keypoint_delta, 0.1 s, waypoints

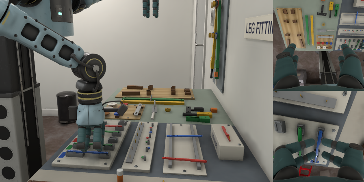R -115 302 617, 0 100 0, 3 0 -100, 13, tips 19 -15 109, 19 14 109, -19 15 110, -19 -14 109. L 59 -66 1083, 0 100 0, -13 0 -99, 112, tips 19 66 131, 19 -66 131, -19 -66 131, -19 66 131. Base. Camera 316, 0 23 97, 100 1 0

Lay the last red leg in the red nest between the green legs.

R552495492476500494523500504t500501499i500501500m500500500r500500500 L500500500501500501501500501 B500500500
